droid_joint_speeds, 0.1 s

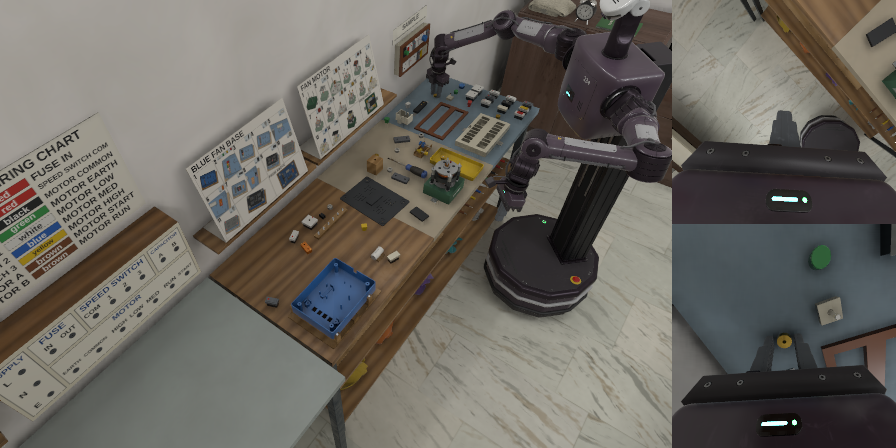R joints 82 63 -121 44 -58 24 -131, 438 -644 19, 0 0 -100, -50 87 0, 29. L joints 122 65 -120 101 -80 3 119, 512 373 238, 20 7 -98, -7 -99 -8, 0. Torso joints 757. Base. Camera 1092 1354 1440, -3 -65 -76, -99 12 -6

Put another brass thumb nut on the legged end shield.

[-0.02, -0.02, 0.00, -0.01, 0.01, 0.01, 0.01, 0.74, 0.00, 0.00, 0.00, 0.00, 0.00, 0.00, 0.00, 1.00, -0.001, 0.000, 0.000, 0.00]
